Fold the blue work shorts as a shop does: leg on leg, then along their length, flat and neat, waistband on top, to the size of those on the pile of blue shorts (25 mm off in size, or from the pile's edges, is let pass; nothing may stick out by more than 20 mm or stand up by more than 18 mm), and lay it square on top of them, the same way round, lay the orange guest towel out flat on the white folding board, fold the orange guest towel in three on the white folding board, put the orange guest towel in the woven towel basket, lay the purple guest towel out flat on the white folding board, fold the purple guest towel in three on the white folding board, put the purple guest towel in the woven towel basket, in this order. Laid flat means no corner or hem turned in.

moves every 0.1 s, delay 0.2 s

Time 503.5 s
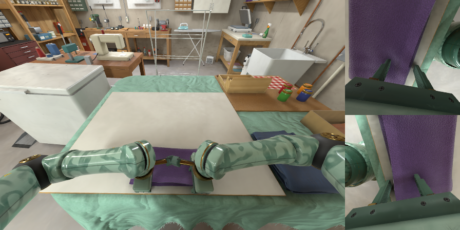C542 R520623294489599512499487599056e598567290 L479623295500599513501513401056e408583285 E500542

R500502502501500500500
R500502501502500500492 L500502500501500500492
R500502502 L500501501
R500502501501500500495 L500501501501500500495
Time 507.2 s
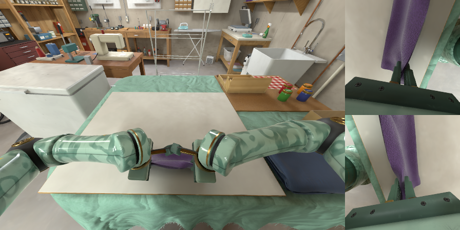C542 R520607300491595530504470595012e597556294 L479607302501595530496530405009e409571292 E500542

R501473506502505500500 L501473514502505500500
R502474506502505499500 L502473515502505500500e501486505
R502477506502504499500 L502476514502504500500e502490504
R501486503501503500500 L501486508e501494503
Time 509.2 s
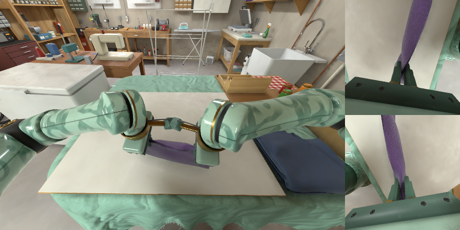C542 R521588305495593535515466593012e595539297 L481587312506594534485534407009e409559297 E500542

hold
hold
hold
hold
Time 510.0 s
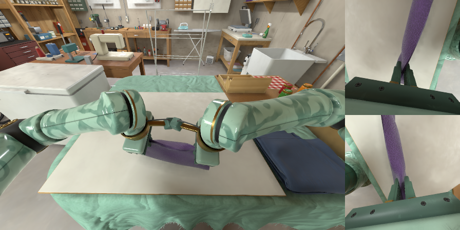C542 R521588305495593535515466593012e595539297 L481587312505594534485534407009e409559297 E500542

hold
hold
hold
hold
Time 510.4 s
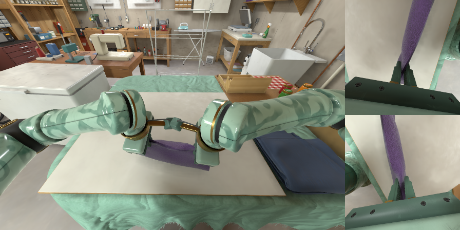C542 R521588305495593535515466593012e595539297 L481587312506594534485534407009e409559297 E500542

hold
hold
hold
hold
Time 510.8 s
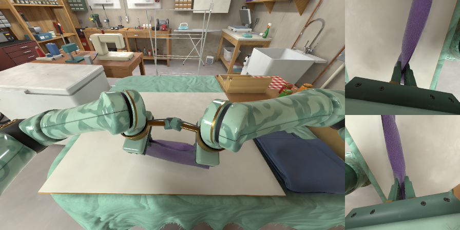C542 R521588305495593535515466593012e595539297 L481587312506594534485534407009e409559297 E500542

hold
hold
hold
hold
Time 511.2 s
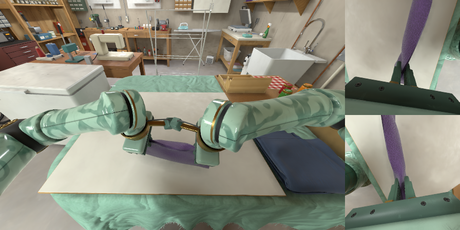C542 R521588305495593535515466593012e595539297 L481587312505594534485534407009e409559297 E500542

hold
R502490503501506500500 L502490507501506500500
R504480506502511499500 L506480516502511500500
R505477506502512499500 L509477520503512499500
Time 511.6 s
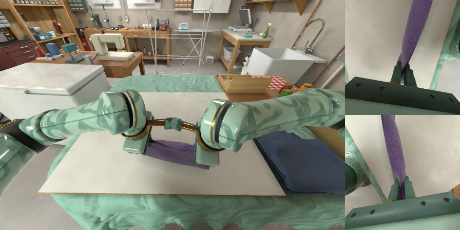C542 R521588305495593535515466593012e595539297 L481587312505594534485534407009e409559297 E500542

R506478506502512499500 L511477522503512499500
R508478507503512499500e498477497 L513478523502512499500e511496506
R508478507503512499500 L514478524503512499500e513495506
R508480507502512499500 L515480525503511499500
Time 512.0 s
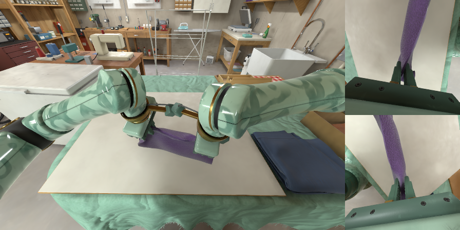C542 R523579308502592538530463588012e594527297 L484578320512593535470537412008e413558298 E500542

R508482507502512499500 L516482524503511499500
R508485506502512499500 L516485522503512499500
R507487507502512499500 L516486522503512499500
R506488507502511498500 L516488521502511498500
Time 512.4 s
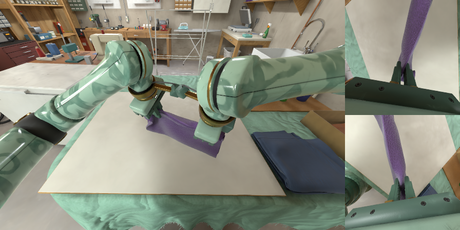C542 R527570311510591540545459580012e593518294 L491569331520592535455540420008e420557301 E500542

R506489507502511498500 L515489520502511498500
R506490507501511499500 L515490519502511498500e525507502
R506490507501511499500 L515491518502510499500e527505501
R506491508502510498500 L516491519502510499500
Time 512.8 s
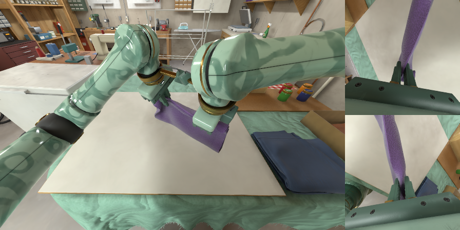C542 R530565315519589540557456569012e591510292 L498564341528590533443543430008e429559303 E500542

R506491508501510498500 L516491518502510498500
R506491508501511499500 L516492517502510498500
R506492508502511499500 L516492518502510499500
R505493508502510499500 L517492517502510499500
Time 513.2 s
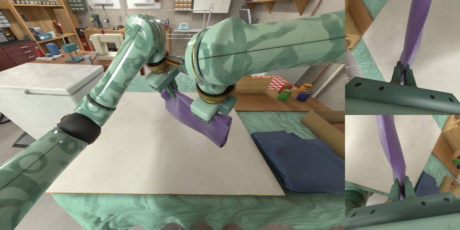C542 R532561319527588538566454559012e589505291 L505560349535589529433545441008e441559303 E500542

R505494508501510499500e495495499 L517493517502510499500
R505495508501511499500e493496500 L517494517502510498500
R505496508501511498500 L518495516502510498500
R504496508501510498500 L518496515502510498500
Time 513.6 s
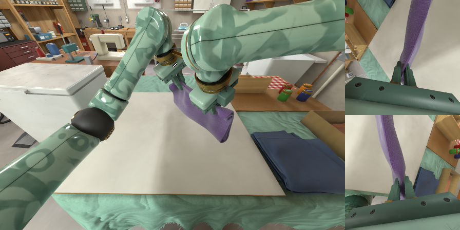C542 R535558322534587534574452547012e586502290 L512557357540588524426547453008e452555303 E500542

R504497508502510499500 L517496514502509499500
R503498505 L511497509502505499500
R501499501
hold
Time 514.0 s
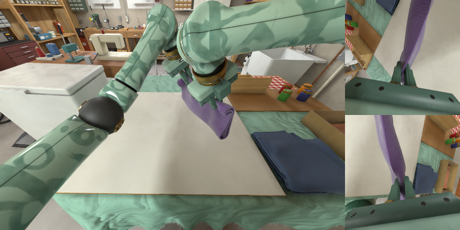C542 R537557326541586530580450534012e583499290 L520556364545587519420549465008e461546303 E500542

L499499500501500500500
R500499499500501500500
hold
hold
